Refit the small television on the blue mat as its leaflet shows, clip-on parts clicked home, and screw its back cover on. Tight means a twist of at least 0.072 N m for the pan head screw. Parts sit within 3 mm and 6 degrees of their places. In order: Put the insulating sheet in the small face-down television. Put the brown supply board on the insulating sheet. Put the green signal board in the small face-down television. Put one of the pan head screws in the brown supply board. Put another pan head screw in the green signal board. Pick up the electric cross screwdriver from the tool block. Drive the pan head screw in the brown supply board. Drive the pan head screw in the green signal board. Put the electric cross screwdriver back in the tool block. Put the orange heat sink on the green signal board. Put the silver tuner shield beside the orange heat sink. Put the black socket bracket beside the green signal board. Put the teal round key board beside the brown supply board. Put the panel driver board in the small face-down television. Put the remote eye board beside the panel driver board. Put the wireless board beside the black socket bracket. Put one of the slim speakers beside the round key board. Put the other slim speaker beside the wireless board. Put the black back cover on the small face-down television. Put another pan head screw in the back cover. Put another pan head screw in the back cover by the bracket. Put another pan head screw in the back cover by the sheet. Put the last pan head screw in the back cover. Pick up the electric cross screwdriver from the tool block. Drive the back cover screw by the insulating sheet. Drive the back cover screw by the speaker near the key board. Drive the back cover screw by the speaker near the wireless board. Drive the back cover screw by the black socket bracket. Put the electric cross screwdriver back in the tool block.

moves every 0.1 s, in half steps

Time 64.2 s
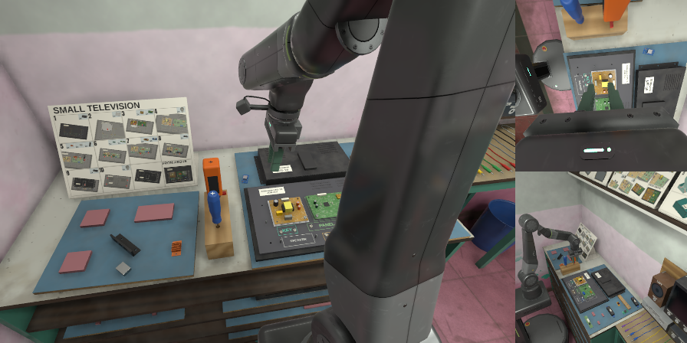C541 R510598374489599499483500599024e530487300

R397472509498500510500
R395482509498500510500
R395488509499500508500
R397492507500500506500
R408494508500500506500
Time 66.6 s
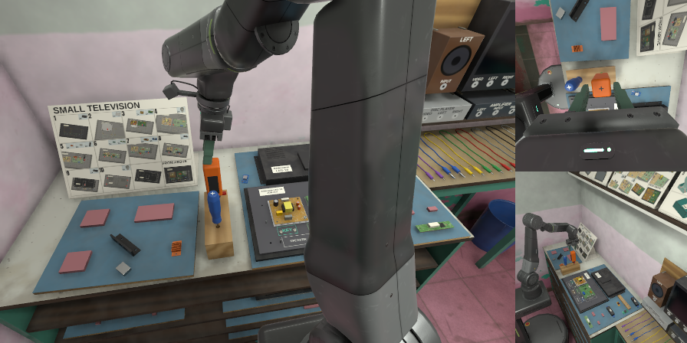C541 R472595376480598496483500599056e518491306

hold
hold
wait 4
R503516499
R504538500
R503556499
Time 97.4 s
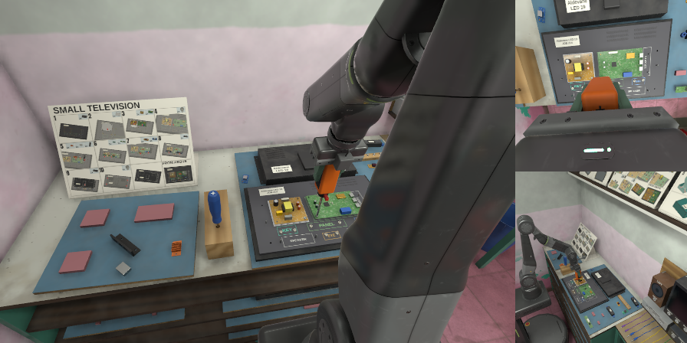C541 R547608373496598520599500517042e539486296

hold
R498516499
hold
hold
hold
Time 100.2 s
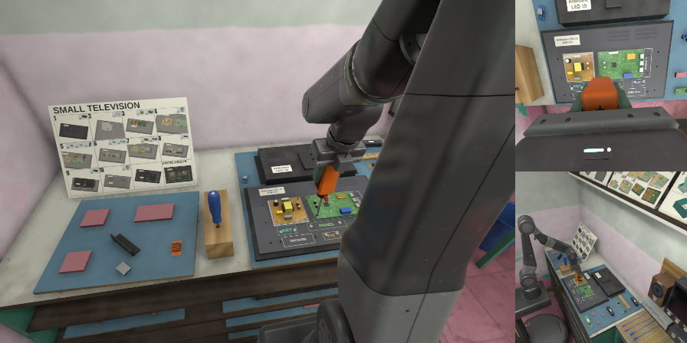C541 R547609373496598521598500519042e539486297

R501504498500498500500
R499496497500492500500
R499488497
R501478498
R501458498
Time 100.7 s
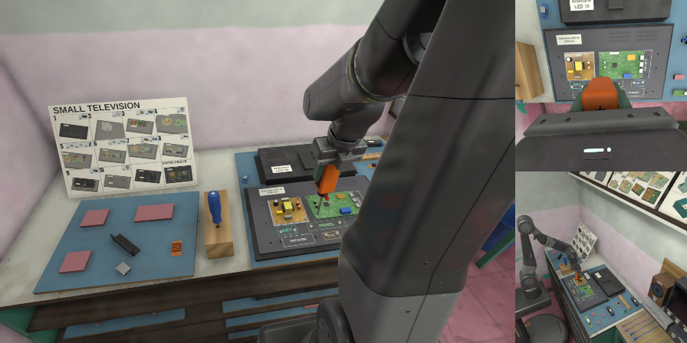C541 R547607373495598520598500522042e539486294

R494440500500496500500
R467436502500482500500
R439444505500466500500
R417466507500452500500
R404488508499444502500
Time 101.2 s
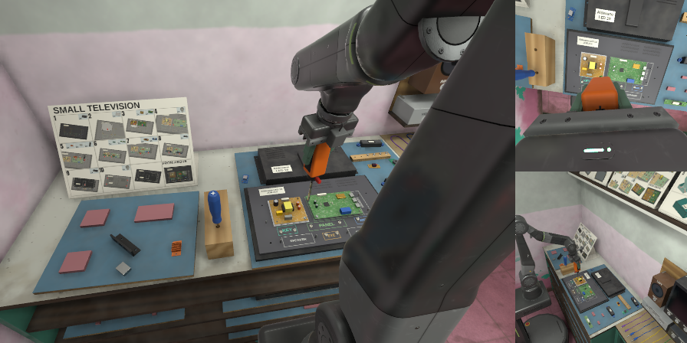C541 R536593373491598519590500544042e539484285

R399500508499442502500
R400500506500442500500
R401498505500442500500
R400498506499440502500
R400498506499440502500
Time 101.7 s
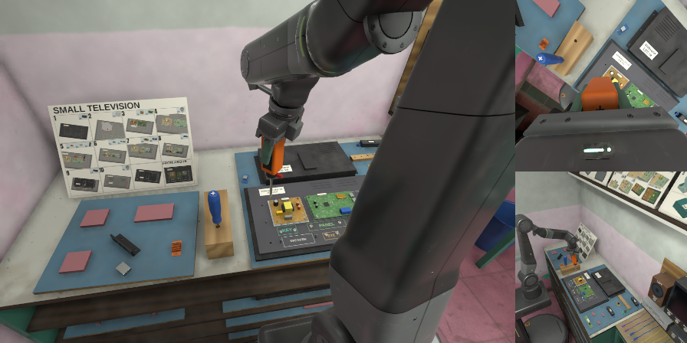C541 R508593375483598511554500584042e533485292

R400500506501442503500
R403500505502442501500
R403498505500442500500
R407498505499444502500
R415500506499448502500
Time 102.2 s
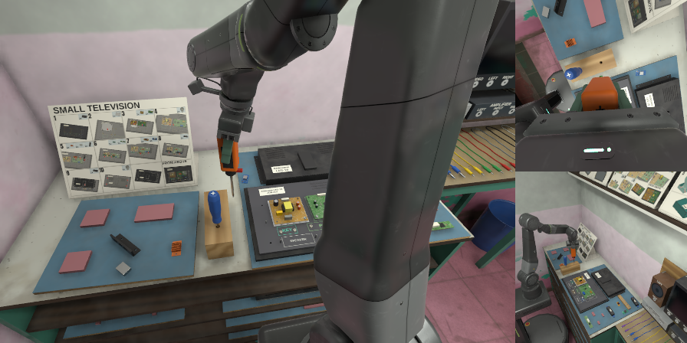C541 R482593376480598500503500600042e524489301

R436502504500462500500
R461504501500476500500
R484506498501488503500
R498506499
R503504499
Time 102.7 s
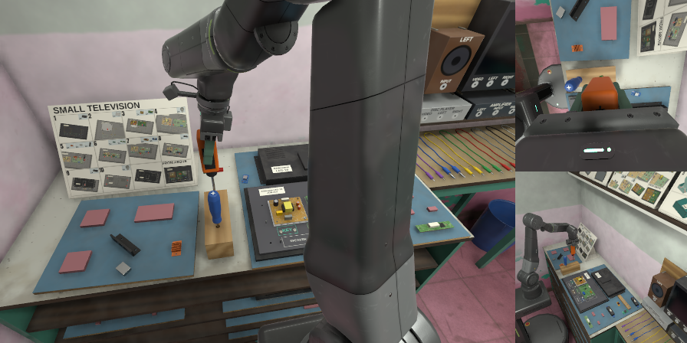C541 R472595376480598496482500598042e518491306

hold
hold
hold
hold
hold
R503496497
hold
hold
R503496499
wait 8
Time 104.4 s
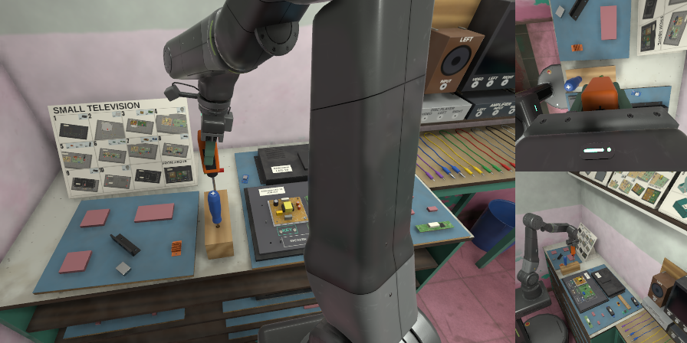C541 R472596376480598496483500598042e518491306

R501510498
R501526498
R500530500
R501524498
R501524498
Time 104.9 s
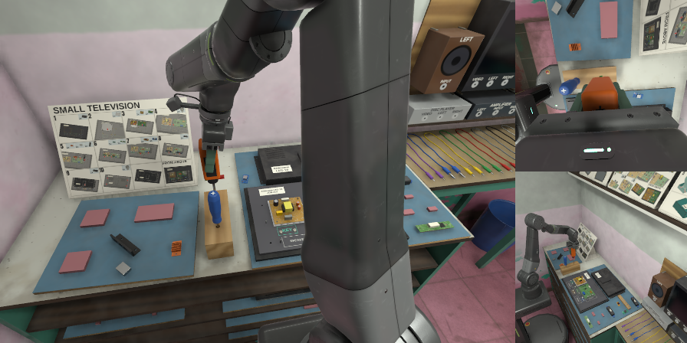C541 R472602377480598496482500598042e516492309

R502530496
R503538499
R503544499
R503542499
R501534498
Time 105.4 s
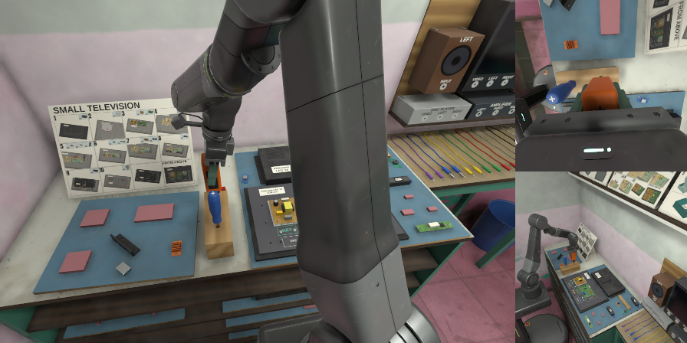C541 R472614377480598496483500598042e512495314

R502522496
R503514497500498500500
hold
R503498499
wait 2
R501498498500500500514
hold
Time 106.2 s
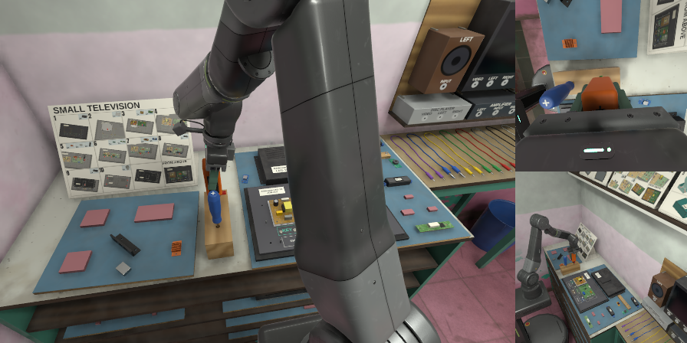C541 R472617377480598496482501598042e511496316

hold
hold
R503490497
R503474499
R501452498
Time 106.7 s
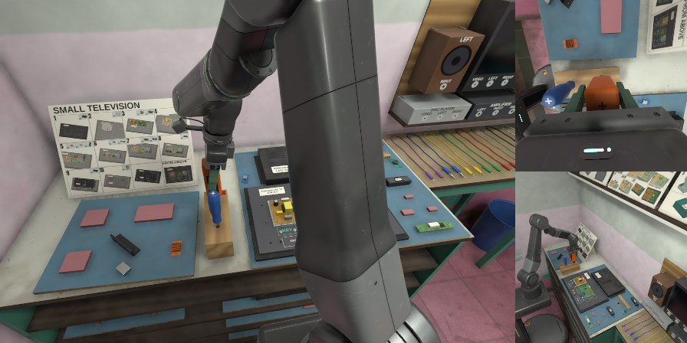C541 R472615377480598496482500598056e512496315

R502432496
R501418498
R503412499
R487428484
R461458454
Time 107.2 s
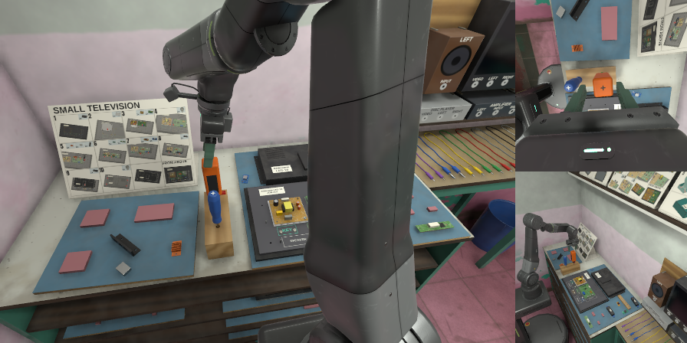C541 R471595375480598496482500598056e518491305

R446494437501488498500
R448526437502470496500
R460544451502456494500
R472552467502448494500
R484554476502444494500
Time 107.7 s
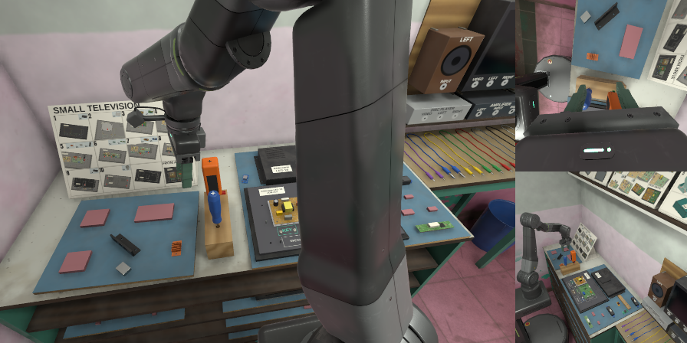C541 R459601361485599493454500589056e512491302

R488554478502444494500
R486552477504446495500
R486552477506446496500
R485552479506446496500
R485552479506446496500
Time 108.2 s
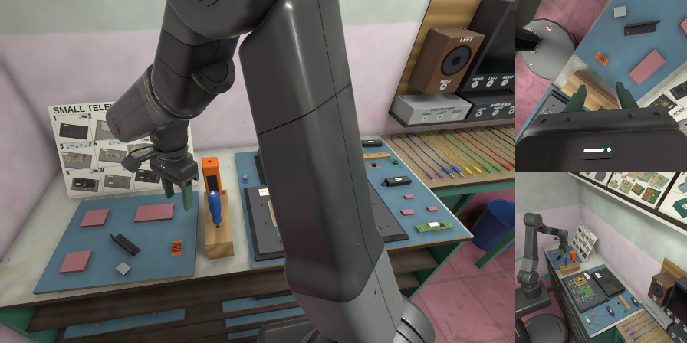C541 R455616356495600491416500554056e501496306

R484554481508444497500
R484554481507444499500
R485552479507446499500
R484552481509446499500
R485554483508450501500
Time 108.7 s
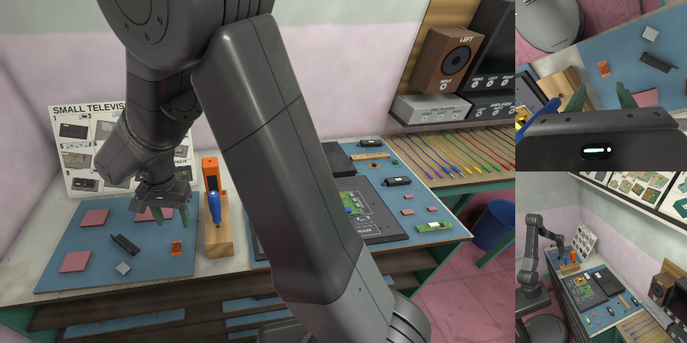C541 R450631350501600497400501504056e490502307

R489560485506460502500
R493556491504474502500
R498542495502488501500
R501528498
R503516499
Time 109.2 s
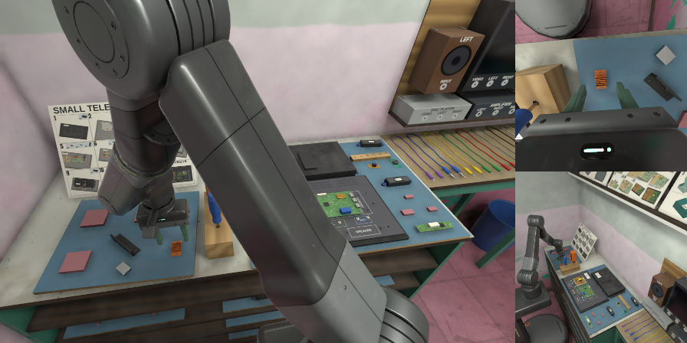C541 R448644348500600500401500483056e482508310

R503506499
hold
R503500499
hold
hold
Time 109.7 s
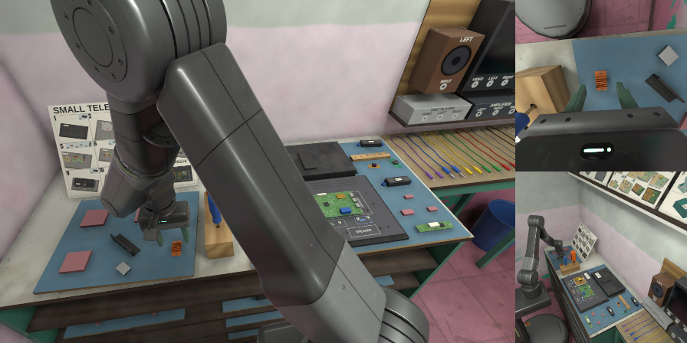C541 R448645348500600500401500483056e481509310

R503498499500500500482
hold
hold
R500498500
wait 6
R503498499
hold
hold
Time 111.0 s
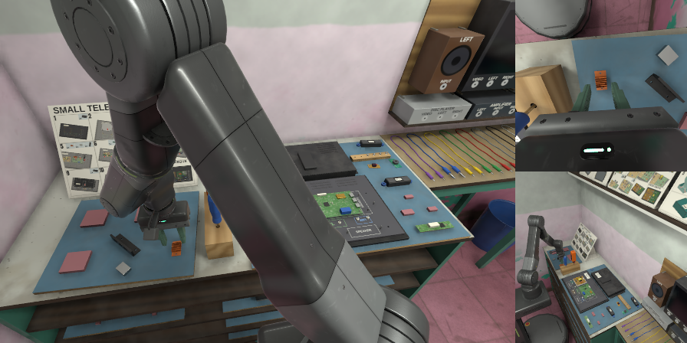C541 R448645348500600500401500483038e481509310

R501516498
R502532496
R501534498
R503526499
hold
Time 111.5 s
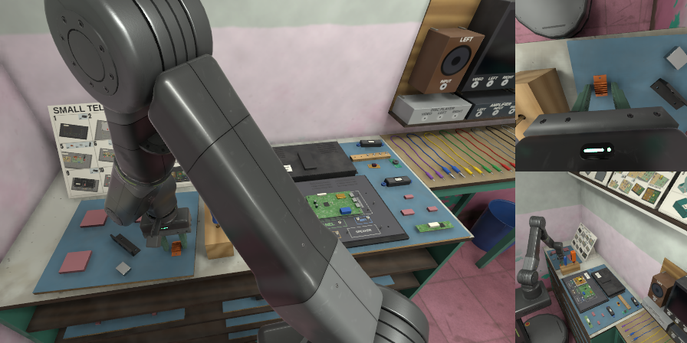C541 R448652348500600500401500483038e477513312

R503502499
hold
R503500499
R503500499500500500462
hold
hold
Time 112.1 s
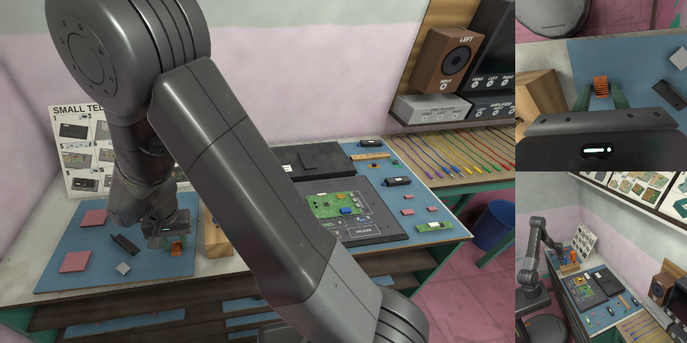C541 R448652348500600500401500483038e477513312

hold
hold
hold
R501494498
R501474498
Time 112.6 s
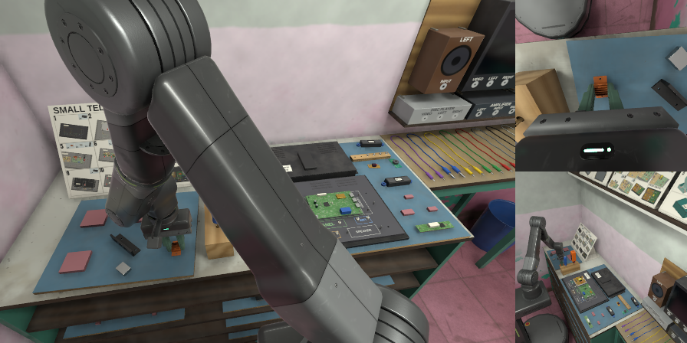C541 R448652348500600500401500483023e477513312

R503452499
R504432500500502500500
R504418500500504500500
R510406502500512500500
R516400504500520500500
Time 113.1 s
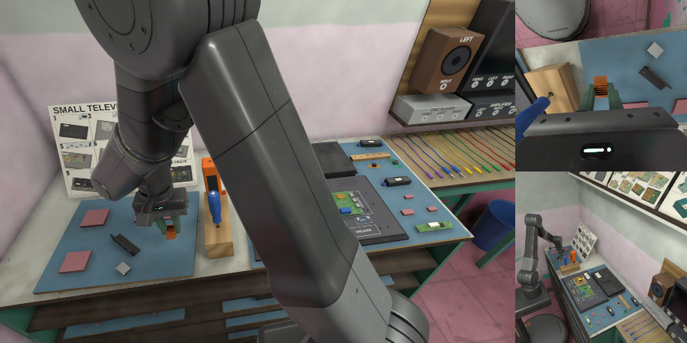C541 R449631348500600500401500490023e489502306

R520396504500526500500
R524396505500530500500
R531400509498534499500
R543408511498536499500
R560424516500536500500
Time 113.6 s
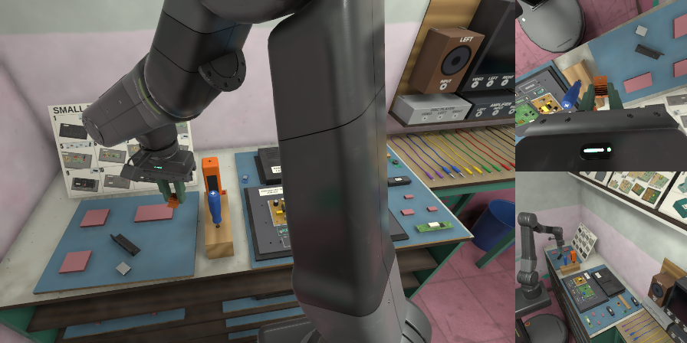C541 R458604351500600500402500520023e507492297

R578444521500536500500
R591470527501534498500
R600490530501532498500
R603506529501532498500
R603516529500532500500
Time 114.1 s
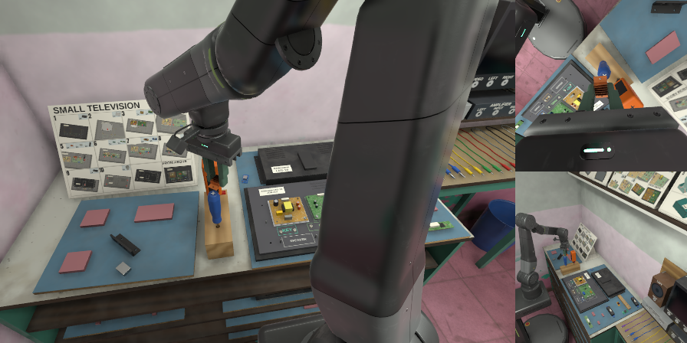C541 R483600359500600500413500550023e521487295

R600524530500532500500
R598534530501532498500
R596542529501532498500
R594546528501532498500
R593548526501532498500
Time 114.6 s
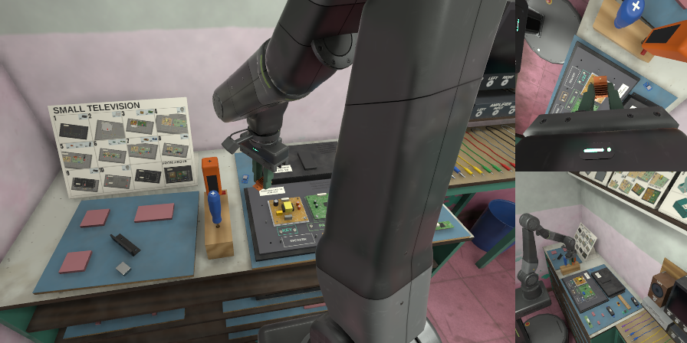C541 R509610368500600500432500574023e526488301

R591550527501530498500
R593550527501530498500
R593550527501532498500
R593548527501532498500
R591548527501530498500
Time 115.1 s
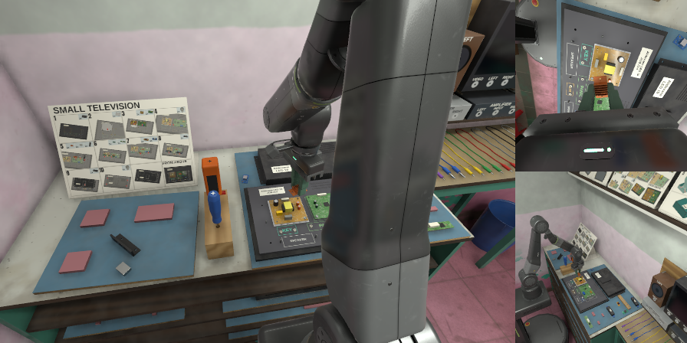C541 R533623375500600499457500590023e530492315

R591550527503530499500
R591550527503530499500
R587548525500530500500
R577544523500526500500
R550540516501516498500
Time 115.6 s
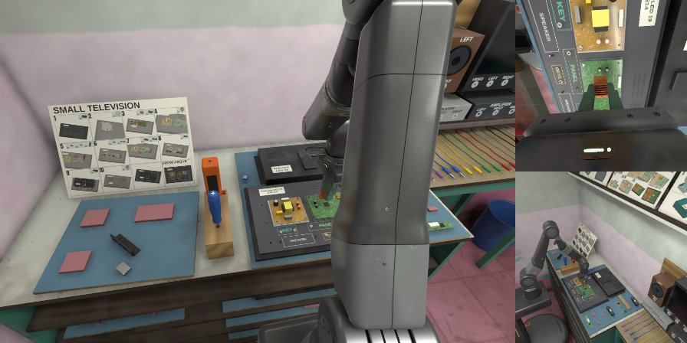C541 R556636383499600500482500598023e539500332

R522534505501508498500
R504522500
R499512497
R498504499
hold
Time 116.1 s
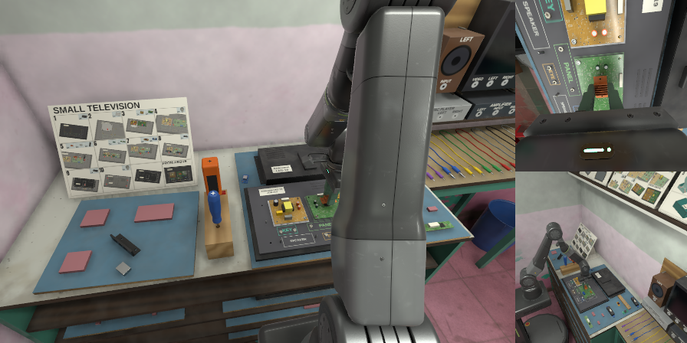C541 R557640383500600500484500599023e541503337

hold
hold
hold
R499500497
R497500497
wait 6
R500506500
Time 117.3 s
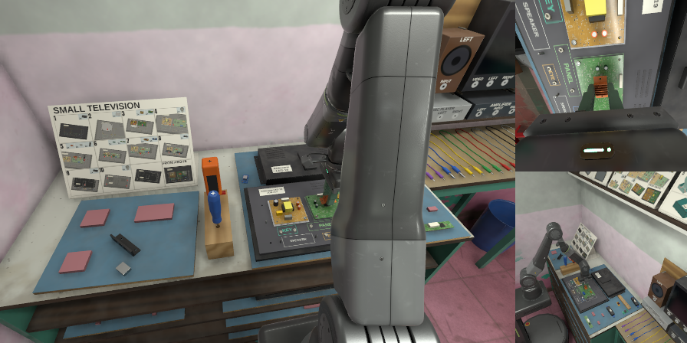C541 R557641383500600500484500599023e540503337

R501516503
R501516503
R500512500
R499510497
R499510497
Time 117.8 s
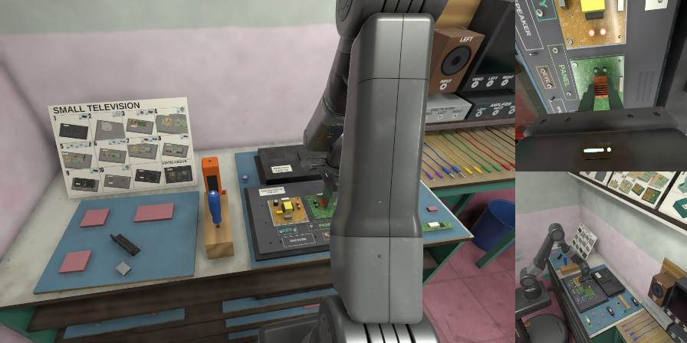C541 R557645384500600500484500599023e540506340

hold
R501502498
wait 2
R501506498
R501510498
R501514498
R501516498
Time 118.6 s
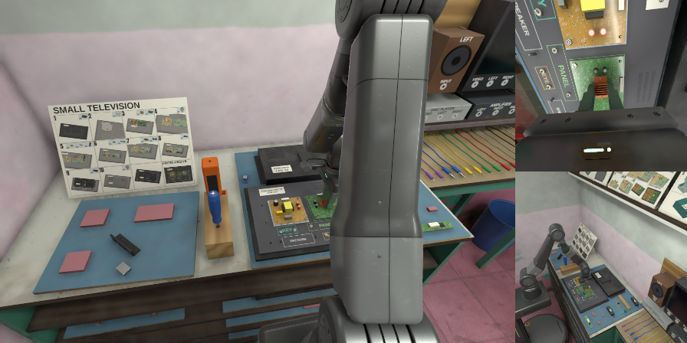C541 R557645384500600500484500599023e541506341

hold
hold
R501506498
R501498498
R501494498
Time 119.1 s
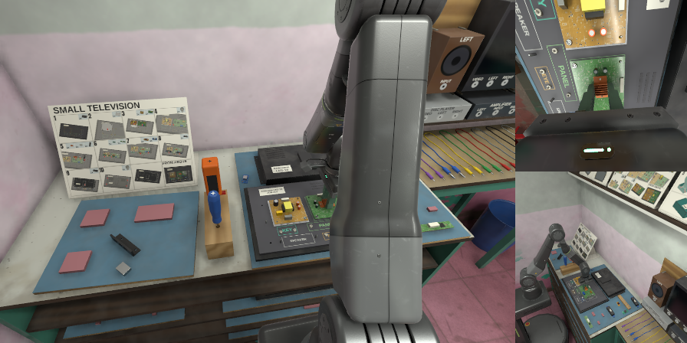C541 R557645384500600500484500599023e540506341

R501490498
hold
hold
R501490498500500500510
hold
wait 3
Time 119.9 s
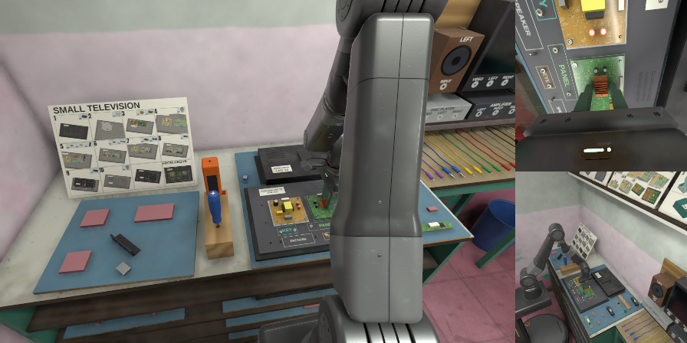C541 R557644384500600500484500599033e541506340

hold
R498488499
R496466498
R478446491500502500500
R446442478500508500500
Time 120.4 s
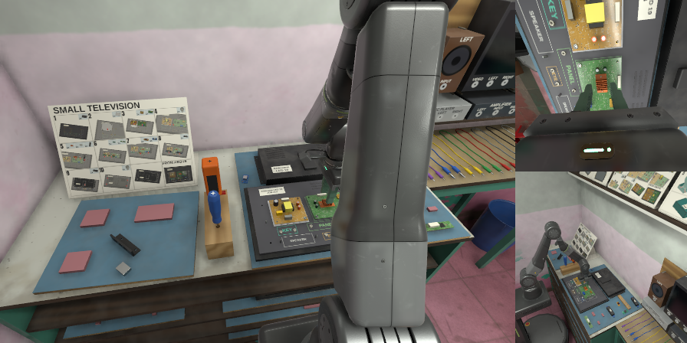C541 R554636383500600500485500599033e540502335

R422444470500510500500
R412448468500512500500
R410450467500514500500
R410450467500514500500
R408450466500512500500
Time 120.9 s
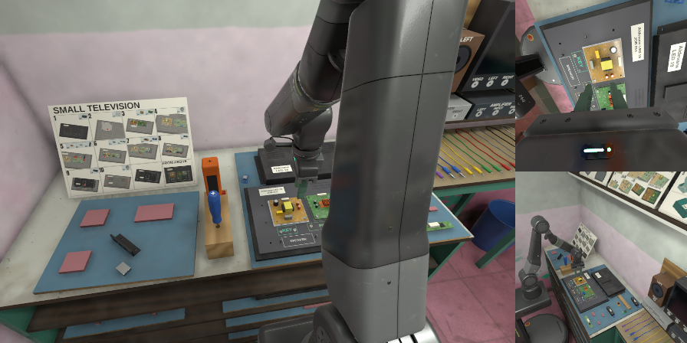C541 R530622374501600501497499600033e530493316

R409452464499512502500
R410452467499512502500
R409452469499514502500
R407452468499514502500
R408452466499512502500
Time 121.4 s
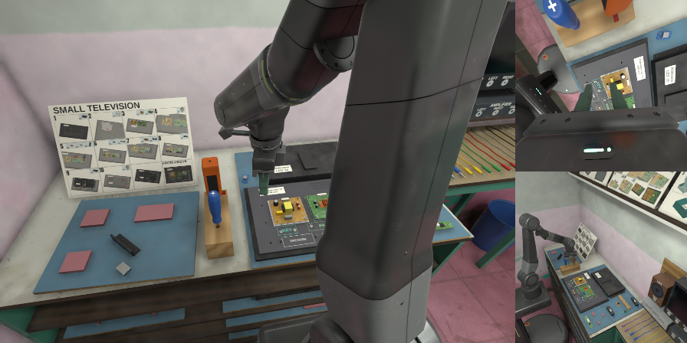C541 R505609365501600501509499600033e526488301

R410452467499512502500
R409452469499514502500
R407458468499514502500
R403466467499514502500
R402480466499514502500
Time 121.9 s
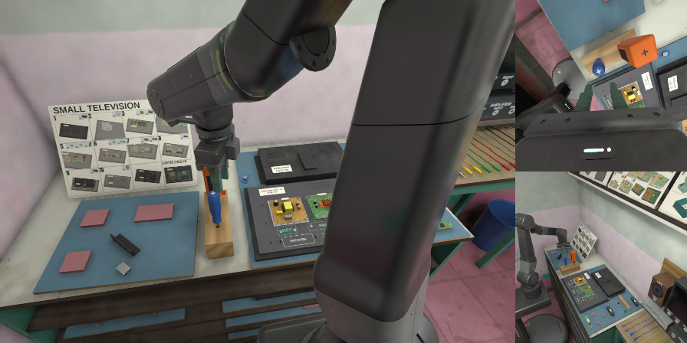C541 R480598355500600501522499598033e524487292

R400498465498514499500
R402518466498514499500
R405536467499516502500
R411550470499514502500
R415562471499514502500
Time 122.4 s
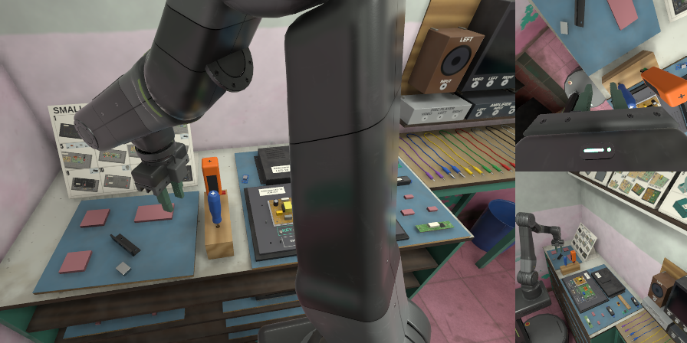C541 R455606346501600500535499594033e509490295

R418568473499514502500
R420568474499512502500
R421566472499512502500
R421566472501514503500
R421568472501514503500
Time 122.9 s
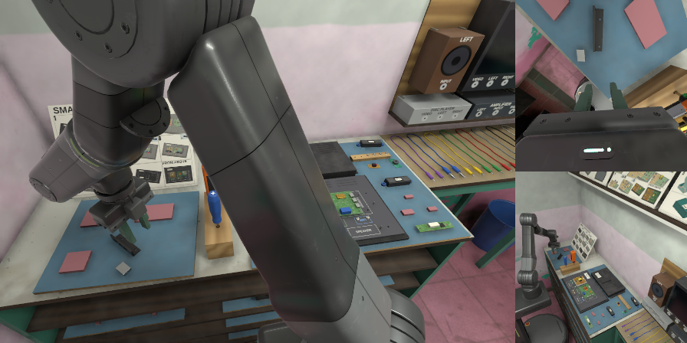C541 R433624338501600500546499589033e488500298

R421568472499512502500
R430568475499510502500
R446568480500510500500
R466560488
R487546495499502502500
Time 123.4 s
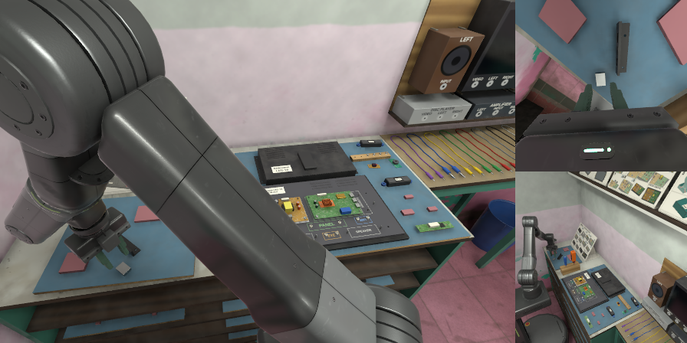C541 R418642332501600500553499585033e470513298

R501530498
R502518501
R502510501
hold
hold
hold
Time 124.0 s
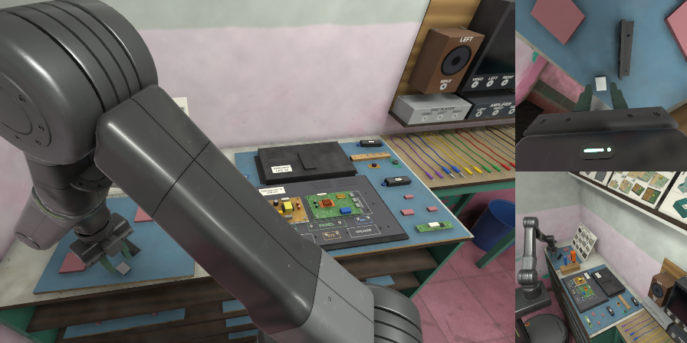C541 R418646332500600500553500585033e467516299

hold
hold
R504498500
hold
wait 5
R501514498
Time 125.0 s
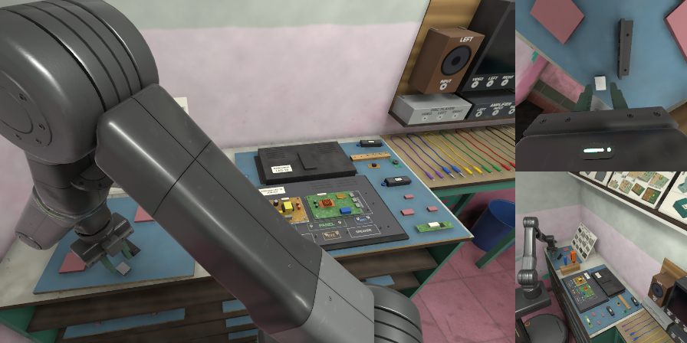C541 R418646332500600500553500585033e468516299

R502530496
R503532497
R503524499
R503512499
hold
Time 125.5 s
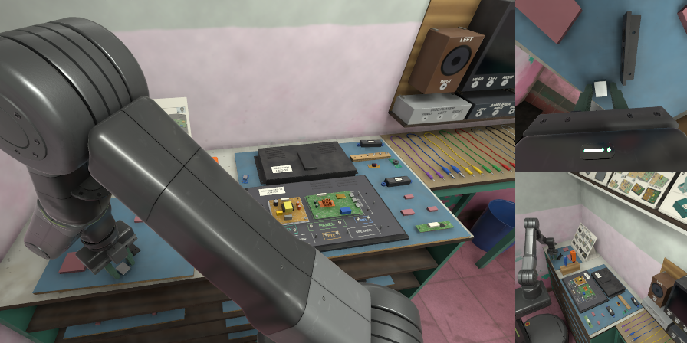C541 R418653332500600500553500585033e464520300

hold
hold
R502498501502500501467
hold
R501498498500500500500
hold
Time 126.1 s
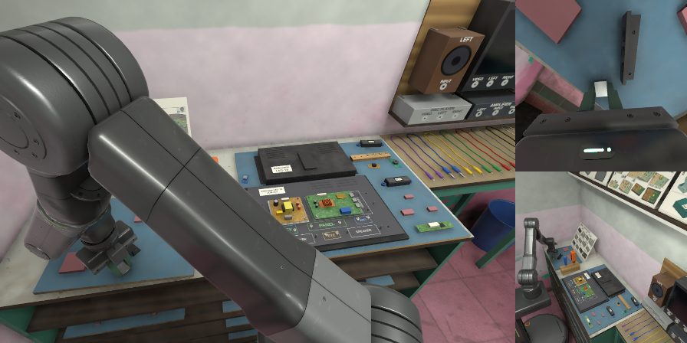C541 R418652332500600500553500585021e464520300

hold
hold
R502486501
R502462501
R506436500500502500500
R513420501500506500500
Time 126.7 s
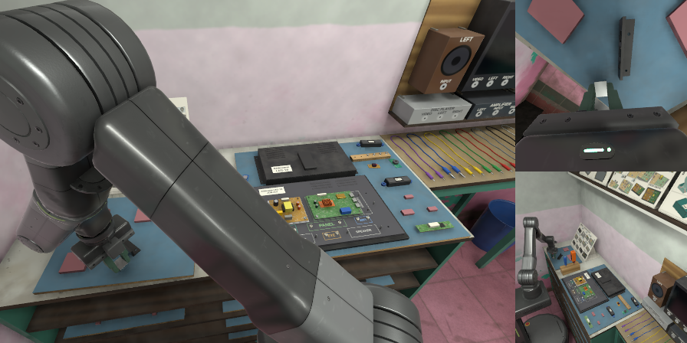C541 R419645332500600500554500584021e468515299

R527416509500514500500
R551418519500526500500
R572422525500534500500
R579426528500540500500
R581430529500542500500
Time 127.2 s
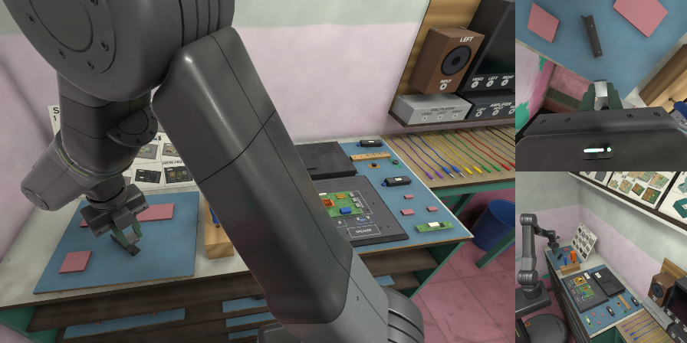C541 R433624338499600500573500568022e487501298

R583430530499542497500
R584430528499542497500
R583430530501542498500
R585434531500542500500
R588442532500544500500
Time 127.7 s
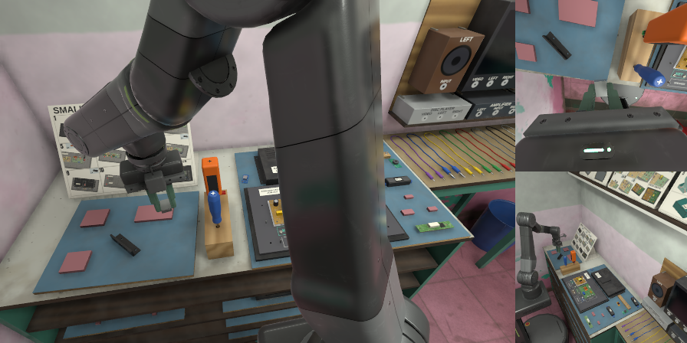C541 R454605346500600500594500534021e508491295

R596456535501544498500
R601474537501542498500
R604492536501542498500
R604506536501544498500
R603518538500544500500
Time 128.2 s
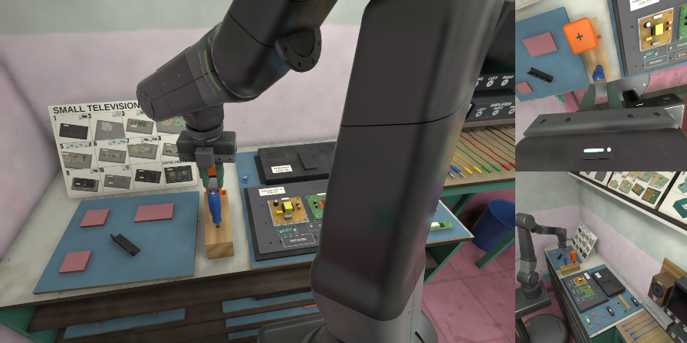C541 R481599357500600500600500494021e522487293

R601530539500542500500
R600536537501542498500
R598540536501542498500
R598542536501542498500
R599542539501542498500
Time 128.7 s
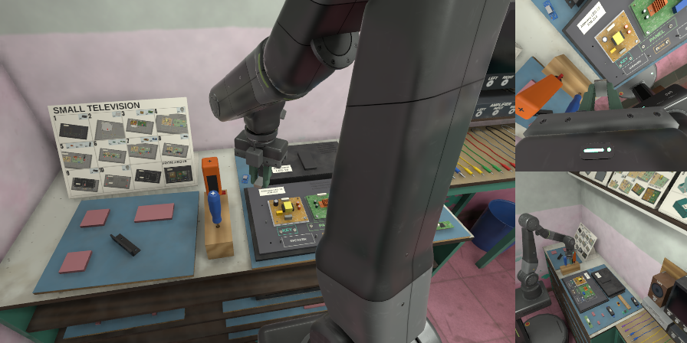C541 R507609367500600499589500455021e526488301

R600542537501540498500
R598542536503540499500
R598544536503542499500
R598544536501542498500
R598542536501542498500
